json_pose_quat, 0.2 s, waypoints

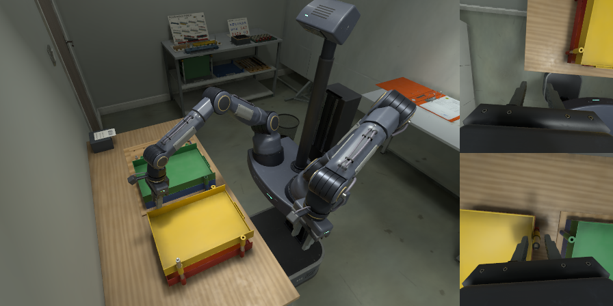R 645 -53 157, 17 3 -98, 17 -99 0, 34. L 302 381 281, 14 0 -99, -1 -100 0, 40. Base. Camera 680 663 977, -34 -68 -65, -90 44 0
{"right": {"position": [0.645, -0.053, 0.157], "rotation": [0.008, -0.993, -0.085, -0.087], "gripper": 0.034}, "left": {"position": [0.302, 0.381, 0.281], "rotation": [0.001, 0.998, -0.003, 0.070], "gripper": 0.040}, "base": [0.000, 0.000, 0.000]}

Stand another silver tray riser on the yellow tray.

{"right": {"position": [0.645, -0.053, 0.158], "gripper": 0.036}}
